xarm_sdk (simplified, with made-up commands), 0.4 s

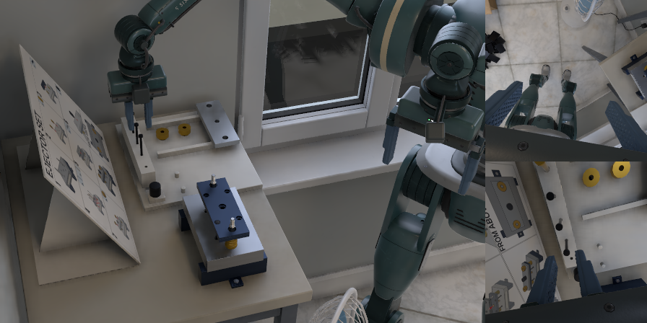R 285 -658 139, 1 1 -100, -75 66 0, 25. L 385 -35 389, 0 0 -100, 0 -100 0, 110. Base. Camera 1318 185 1171, -66 -38 -65, -53 85 4
right.set_servo_cartesian([284.8, -658.0, 139.3, 180.0, 0.5, -131.0])
right.set_gripper_position(194)
left.set_servo_cartesian([385.3, -34.6, 389.0, 180.0, 0.0, 0.0])
left.set_gripper_position(850)
base.move(0.0, 0.0, 0.0)

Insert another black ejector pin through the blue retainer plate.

right.set_servo_cartesian([286.3, -655.7, 127.5, 180.0, 0.5, -131.0])
left.set_servo_cartesian([385.6, -34.6, 389.0, 180.0, 0.0, 0.0])
